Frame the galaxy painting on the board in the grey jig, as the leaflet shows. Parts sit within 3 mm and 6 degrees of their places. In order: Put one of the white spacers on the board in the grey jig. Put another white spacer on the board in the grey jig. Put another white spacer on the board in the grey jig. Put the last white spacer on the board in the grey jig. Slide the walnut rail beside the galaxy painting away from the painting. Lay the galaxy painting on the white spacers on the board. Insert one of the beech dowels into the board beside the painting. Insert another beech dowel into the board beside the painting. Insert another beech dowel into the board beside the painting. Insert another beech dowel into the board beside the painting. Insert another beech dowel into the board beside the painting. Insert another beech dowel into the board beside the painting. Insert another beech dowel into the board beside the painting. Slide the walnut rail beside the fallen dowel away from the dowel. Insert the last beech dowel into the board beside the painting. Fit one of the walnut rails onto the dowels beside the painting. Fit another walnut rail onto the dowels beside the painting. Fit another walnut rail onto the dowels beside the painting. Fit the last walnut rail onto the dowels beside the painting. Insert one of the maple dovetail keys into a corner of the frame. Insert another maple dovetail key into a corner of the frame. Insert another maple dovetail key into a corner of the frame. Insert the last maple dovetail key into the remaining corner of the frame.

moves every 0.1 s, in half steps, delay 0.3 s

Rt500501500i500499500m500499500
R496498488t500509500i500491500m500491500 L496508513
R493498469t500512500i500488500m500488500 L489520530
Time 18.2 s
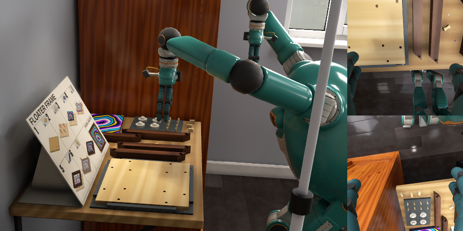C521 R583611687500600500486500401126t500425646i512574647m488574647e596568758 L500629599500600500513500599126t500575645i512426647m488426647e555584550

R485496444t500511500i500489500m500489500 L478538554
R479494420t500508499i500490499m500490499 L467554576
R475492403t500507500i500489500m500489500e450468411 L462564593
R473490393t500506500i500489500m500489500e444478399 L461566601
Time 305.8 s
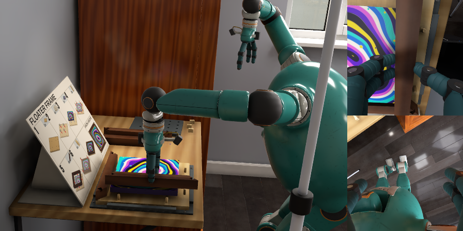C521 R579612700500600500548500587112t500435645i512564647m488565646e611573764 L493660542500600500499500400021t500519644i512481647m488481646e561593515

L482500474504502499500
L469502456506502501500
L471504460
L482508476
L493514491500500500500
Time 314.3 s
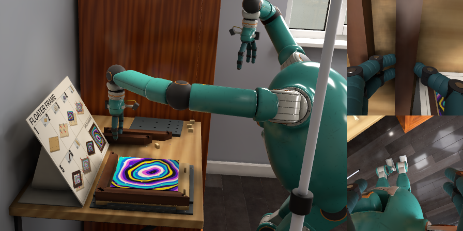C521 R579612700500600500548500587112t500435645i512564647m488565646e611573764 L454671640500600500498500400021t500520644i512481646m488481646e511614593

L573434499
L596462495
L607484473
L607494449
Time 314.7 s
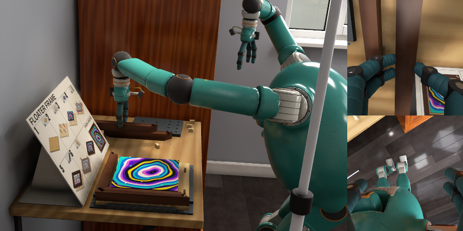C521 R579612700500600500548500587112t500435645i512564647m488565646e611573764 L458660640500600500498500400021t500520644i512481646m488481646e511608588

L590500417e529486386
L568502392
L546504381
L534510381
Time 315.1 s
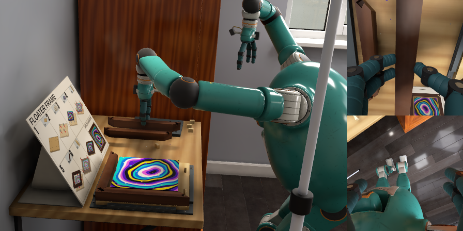C521 R579612700500600500548500587112t500435645i512564647m488565646e611573764 L483654633499600500498500400021t500520644i512481646m488481646e514604569

L522518408
L513528441
L506524471
hold
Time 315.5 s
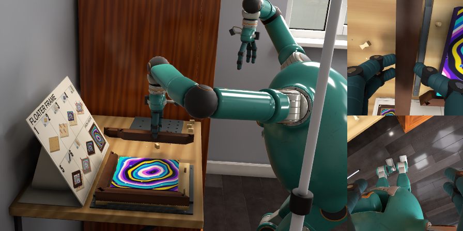C521 R579612700500600500548500587112t500435645i512564647m488565646e611573764 L492655611500600500498500400021t500520644i512481646m488481646e524602544

hold
hold
L484502478502498500500
L471502460504498499500
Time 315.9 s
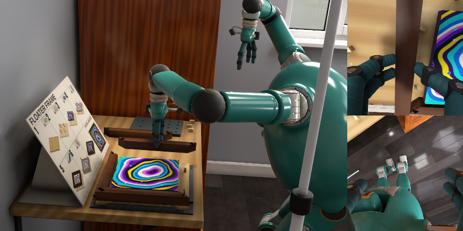C521 R579612700500600500548500587112t500435645i512564647m488565646e611573764 L494660603500600500498500400021t500520644i512481646m488481646e529602537

L474504464
L485508480
L495514493
L500518498
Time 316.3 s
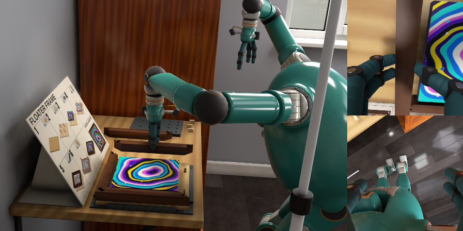C521 R579612700500600500548500587112t500435645i512564647m488565646e611573764 L490660597501600502499502400021t500520644i512481646m488481646e531602535

L500516498
L497512496
L500510498
L502508500
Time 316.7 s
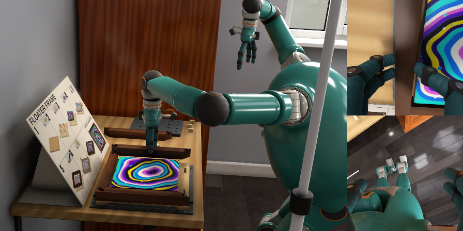C521 R579612700500600500548500587112t500435645i512564647m488565646e611573764 L489663596501600502499502400021t500520644i512481646m488481646e532603534

L504504499
L501502496
L497504496t500473487i500523490m500524490
L496504499
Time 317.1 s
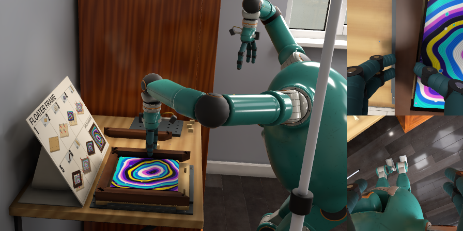C521 R579612700500600500548500587112t500435645i512564647m488565646e611573764 L489665595500600502499502400021t500520644i512481646m488481646e532604534

L496502501
hold
L500500500
L502500500
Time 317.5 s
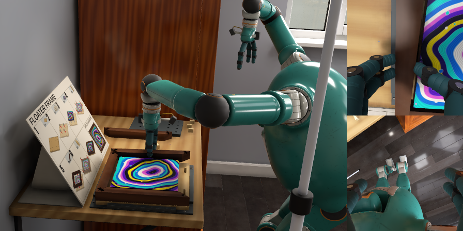C521 R579612700500600500548500587112t500435645i512564647m488565646e611573764 L488666595501600502499502400021t500520644i512481646m488481646e532604534

hold
hold
Lt500479491i500518493m500518493
Lt500493498i500506498m500506498
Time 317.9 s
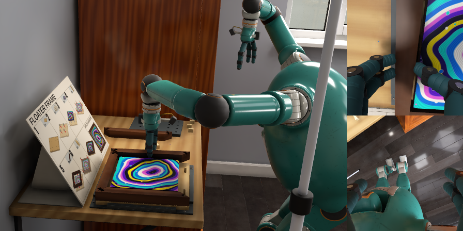C521 R579612700500600500548500587112t500435645i512564647m488565646e611573764 L489666595501600502499502400021t500520644i512481646m488481646e531604534

Lt500501500i500499500m500499500
Lt500502500i500498500m500498500
L500498500t500502500i500497500m500497500
hold
Li500497500m500497500
Lt500502500
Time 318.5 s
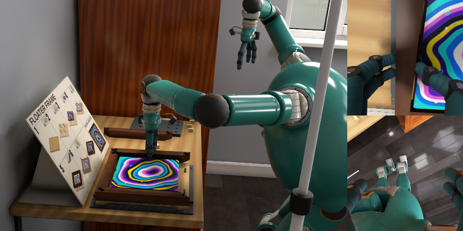C521 R579612700500600500548500587112t500435645i512564647m488565646e611573764 L489666595501600502499502400026t500522645i512479646m488479646e532604534

Lm500498500
L500496500t500502501i500499501
L500494500t500502501
hold
hold
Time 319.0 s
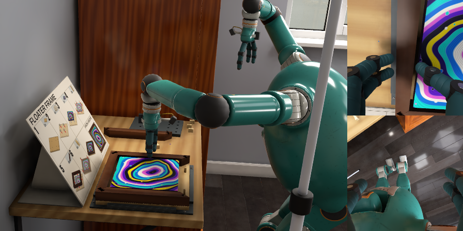C521 R579612700500600500548500587112t500435645i512564647m488565646e611573764 L489666595500600502499502400030t500524644i512476646m488476646e532604534

hold
L500492500
L499482504i500499500
L494474525
L486470555e466494542
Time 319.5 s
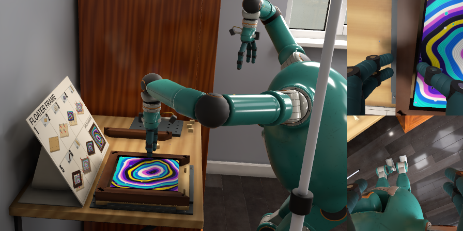C521 R579612700500600500548500587112t500435645i512564647m488565646e611573764 L489665595500600502499502400033t500526645i512475647m488475646e532604534

L477476589
L471486612
L470496622498502500500
L469498624
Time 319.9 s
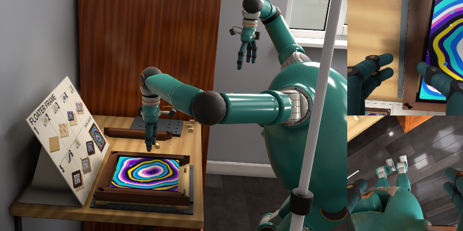C521 R579612700500600500548500587112t500435645i512564647m488565646e611572764 L488661599500600502499502400033t500526645i512475647m488475646e528603538

L469502626
L469506624498502502500
L472518618
L474530605
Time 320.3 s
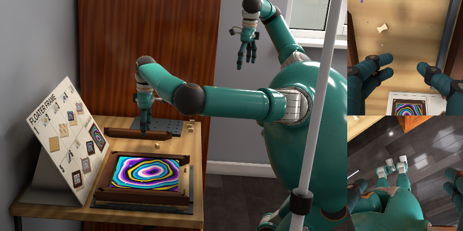C521 R579612700500600500548500587112t500435645i512564647m488565646e611572764 L480658626501600501498501400033t500526645i512475647m488475646e516605561

L483542572
L491544536
L496530511
hold
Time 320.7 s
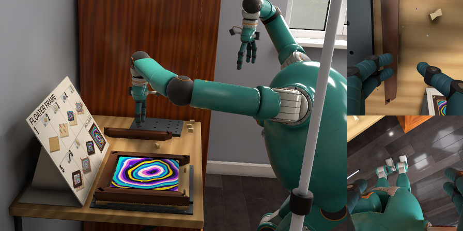C521 R579612700500600500548500587112t500435645i512564647m488565646e611572764 L475661649501600500497500400033t500526645i512475647m488475646e512608588

L500500500500500500500
hold
hold
L500512500
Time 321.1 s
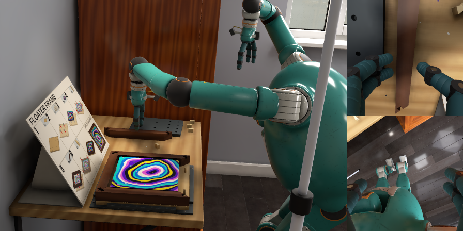C521 R579612700500600500548500588112t500435645i512564647m488565646e611572764 L472668656500600500497500400033t500526645i512475647m488475646e512612593

L500524500
L500530500
L500526500
L500516500
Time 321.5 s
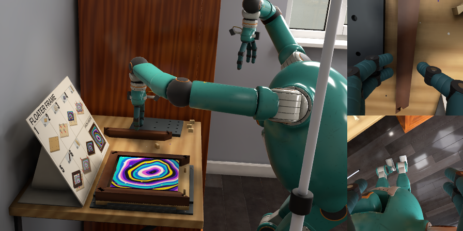C521 R579612700500600500548500587112t500435645i512564647m488565646e611572764 L472668656500600500497500400033t500526645i512475647m488475646e512612593

hold
hold
hold
Lt500495500i500506499m500504500
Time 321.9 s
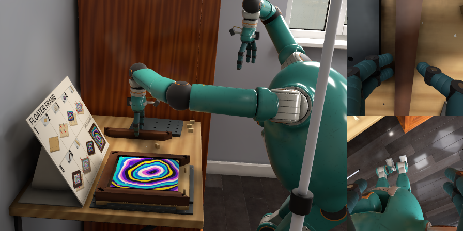C521 R579612700500600500548500587112t500435645i512564647m488565646e611572764 L472674656500600500497500400033t500526645i512475647m488475646e511615593

hold
Lt500495500i500506500m500504500
Lt500495500i500505500m500504500
Lt500501500i500499500m500505500
Lt500489496i500508497m500508498
L500500500t500477490i500517493m500516494
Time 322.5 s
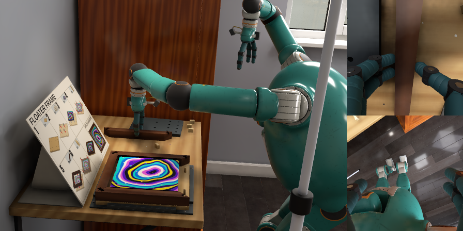C521 R579612700500600500548500587112t500435645i512564647m488565646e611572764 L472674656500600500497500400026t500522645i512479646m488478646e511615593

Lt500468483i500524490m500522490
L500496500t500470484m500523490
L500488500i500524490m500524490
L500478500500502500500t500471485i500525490
L500470500
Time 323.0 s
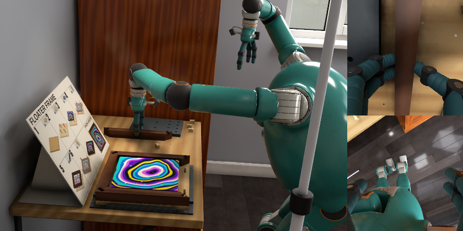C521 R579612700500600500548500587112t500435645i512564647m488565646e611572764 L472674656500600500497500400021t500519645i512480646m488480646e511615593

L506454487500510500500
L515432465500520500500
L524428435500532500500
L534444408500542500500e508464396
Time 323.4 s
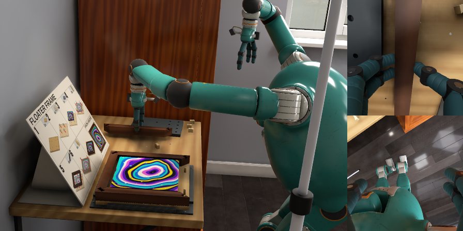C521 R579612700500600500548500587112t500435645i512564647m488565646e611572764 L473669656500600500495500400021t500519644i512480646m488480646e512613593

L541468388500548500500
L544486382500552498500
L544492380500556498500
L544500382500560498500
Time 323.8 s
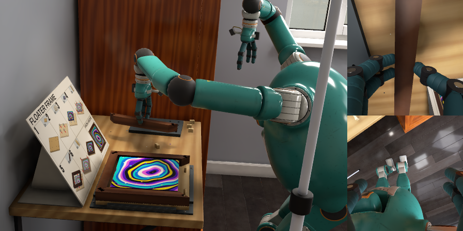C521 R579612700500600500548500587112t500435645i512564647m488565646e611573764 L479656640500600500470500405021t500519644i512480646m488480646e512605578

L546502381500562498500
L544500382498562500500
L544500380498562500500
L544500382500560498500
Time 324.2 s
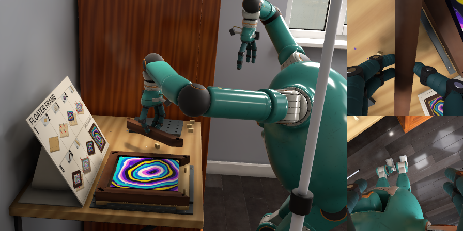C521 R579612700500600500548500587112t500435645i512564647m488565646e611573764 L487654618500600500437500422021t500519644i512480646m488480646e520603551

L544500382500556498500
L544500382498554498500
L545504384498548498500
L541508388500542500500
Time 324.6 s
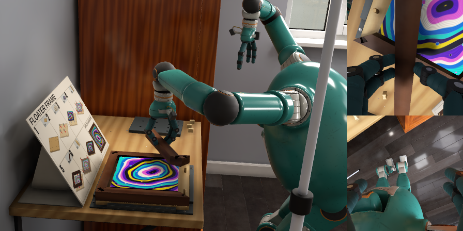C521 R579612700500600500548500587112t500435645i512564647m488565646e611573764 L499655589500600500407500462021t500519644i512480646m488480646e537600529

L534514408500532500500
L525524437500520500500
L513524468500510498500e525498492
hold
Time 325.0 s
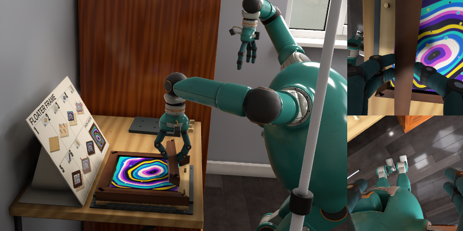C521 R579612700500600500548500587112t500435645i512564647m488565646e611573764 L507656568500600500400500492021t500519644i512480646m488480646e561592516

hold
hold
L525500516500500498500
L545502531499500494500t500472486m500525489
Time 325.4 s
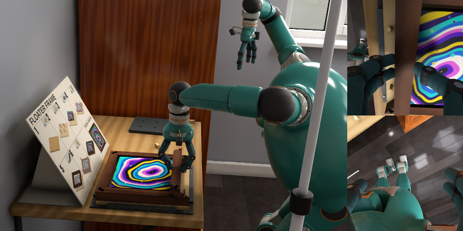C521 R579612700500600500548500587112t500435645i512564647m488565646e611573764 L511660559500600500400500502021t500519644i512480646m488480646e569590513

L541506528
L523508517
L509512507
L502516500
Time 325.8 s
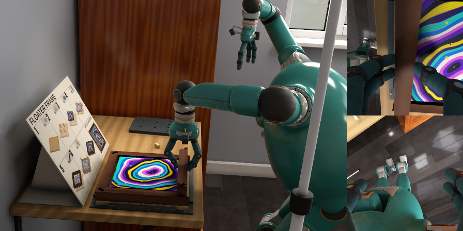C521 R579612700500600500548500587112t500435645i512564647m488565646e611573764 L517660563503600500400503502021t500519644i512480646m488480646e569590513

L498518500
L494514501
L498510498
L499508496
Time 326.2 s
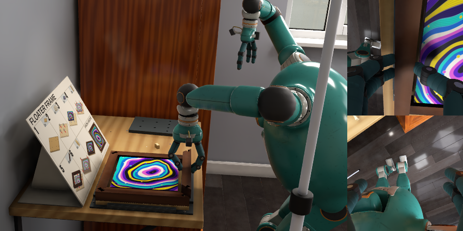C521 R579612700500600500548500587112t500435645i512564647m488565646e611573764 L519663564503600500400503501021t500519644i512480646m488480646e569590513

hold
L498504498
L496502503
L497502505
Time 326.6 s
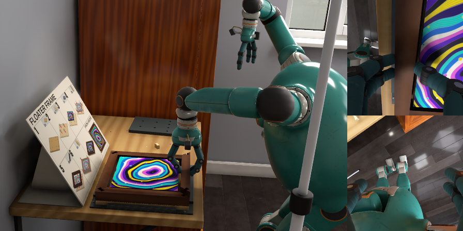C521 R579612700500600500548500587112t500435645i512564647m488565646e611573764 L518665564503600500400503502021t500519644i512480646m488480646e568590514

L501500504
L503500504
L500500502
L498500498
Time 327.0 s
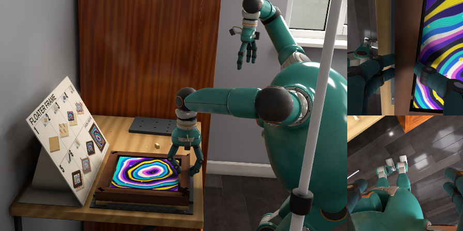C521 R579612700500600500548500587112t500435645i512564647m488565646e611573764 L518666564503600499400503501021t500519644i512480646m488480646e567590514

hold
hold
Lt500479491i500519493m500519492
Lt500492498i500507498m500507498
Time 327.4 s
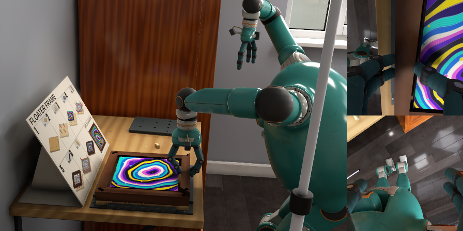C521 R579612700500600500548500587112t500435645i512564647m488565646e611573764 L518666564503600500400503502021t500519644i512480646m488480646e567590514

L500498500t500501500i500499500m500499500
Lt500502500i500498500m500498500
Lt500503499i500497500m500497500
Li500497500m500497500
Lt500503500
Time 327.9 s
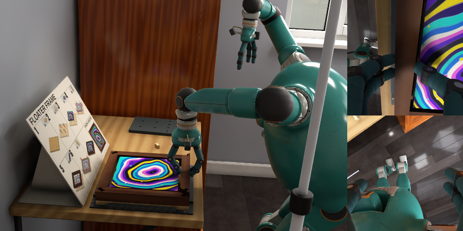C521 R579612700500600500548500587112t500435645i512564647m488565646e611573764 L518666564503600500400503502024t500520645i512480646m488479647e568590514

L500500500
Lt500502501i500499500
L500496500t500502501
L500494500
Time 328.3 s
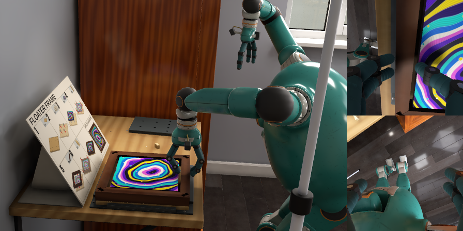C521 R579612700500600500548500587112t500435645i512564647m488565646e611573764 L518666564503600500400503502029t500523644i512477646m488476647e568590514

hold
hold
hold
L500492500
L499482504
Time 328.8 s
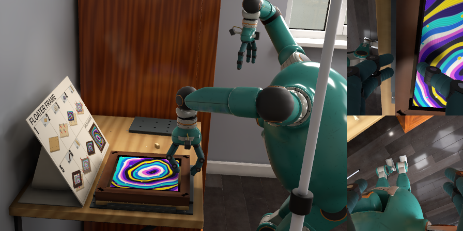C521 R579612700500600500548500587112t500435645i512564647m488565646e611573764 L518665564503600500400503502033t500526646i512475647m488475647e568590514

L490474528500492500500
L481470558500482500500
L469476588500468500500
L460486609500456502500
L456494620498448502500e381538565
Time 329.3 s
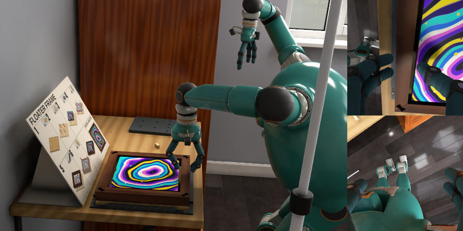C521 R579612700500600500548500587112t500435645i512564647m488565646e611573764 L518662565503600500400503501033t500526646i512475647m488475647e566590514

L457498624498442502500e385534581
L457500624500438502500e397530591
L458502622500438502500e410526597
L456504622500438502500e421520605
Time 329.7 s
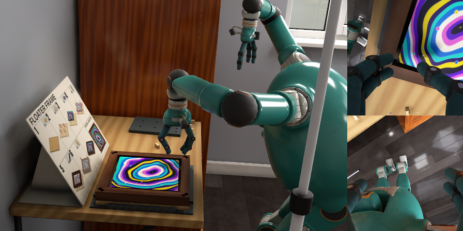C521 R579612700500600500548500587112t500435645i512564647m488565646e611573764 L509658588502600500405502470033t500526646i512475647m488475647e544598524

L458514620500442502500
L463532611500450502500
L466548596500458502500
L479556562500470502500
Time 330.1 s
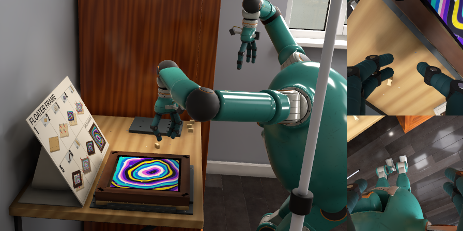C521 R579612700500600500548500587112t500435645i512564647m488565646e611573764 L499658615501600500428501431033t500526646i512475647m488475647e524603545

L490554528500484502500
L497534507500494500500
hold
hold
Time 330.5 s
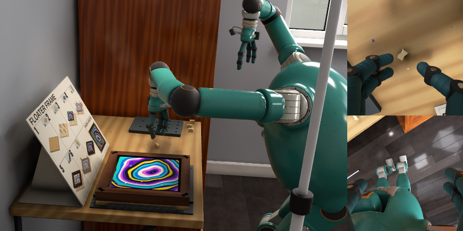C521 R579612700500600500548500587112t500435645i512564647m488565646e611573764 L492667635500600499453500412033t500526646i512475647m488475647e514609564

hold
L500510498502498502500t500495500i500505500m500505500
L500522498
L500526498t500495500i500505500m500505500
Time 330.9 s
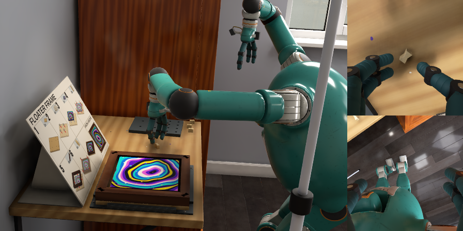C521 R579612700500600500548500587112t500435645i512564647m488565646e611573764 L492671636500600499455499411033t500526646i512475647m488475647e514612565

L500522500t500495500i500505500m500505500
L500514500t500495500i500505500m500505500
Lt500497499i500502499m500503499
Lt500488495i500509497m500510497
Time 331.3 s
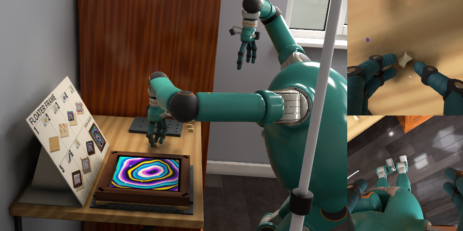C521 R579612700500600500548500587112t500435645i512564647m488565646e611573764 L491676636500600500456500410023t500521646i512480646m488480647e514613565

Lt500495498i500503499m500504499
Lt500499501i500501501m500501501
Lt500501503i500501502m500502502
Lt500500502i500502501
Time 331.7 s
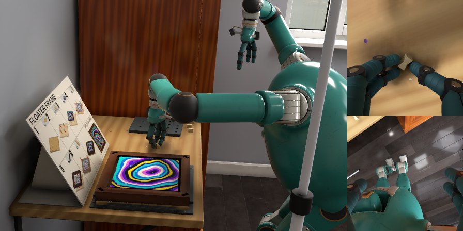C521 R579612700500600500548500587112t500435645i512564647m488565646e611573764 L491677636500600500456500410008t500513643i512486645m488487645e514614565

Lt500497501i500504500m500505500
Lt500495500i500505500m500506500
Lt500495500i500505500m500506500
Lt500495500i500505500
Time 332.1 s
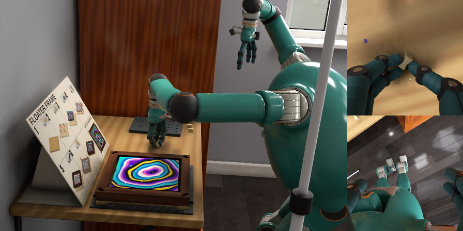C521 R579612700500600500548500587112t500435645i512564647m488565646e611573764 L491677636500600500456500410007t500513645i512487647m488489647e514614565

Lt500497499i500502499m500502499
Lt500493496i500506497m500504497
Lt500488493i500509495m500507495
L500500500i500510495m500507496
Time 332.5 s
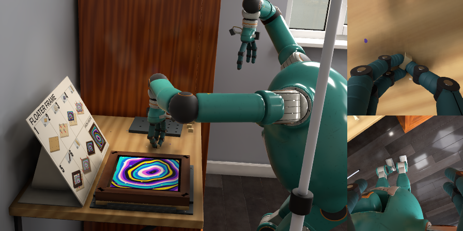C521 R579612700500600500548500587112t500435645i512564647m488565646e611573764 L491677636500600500456500410000t500509646i512490647m488495647e514614565

L500494500t500489495i500512495
L500486500m500504499
L500474500
L499464494500498500500i500513495
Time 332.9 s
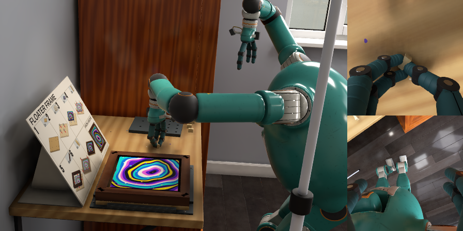C521 R579612700500600500548500587112t500435645i512564647m488565646e611573764 L491677635500600500456500410000t500506644i512490646m488498644e514614565

L492442475498496500500
L482426450498496502500
L469434420498494502500
L462456397498492502500e532468430
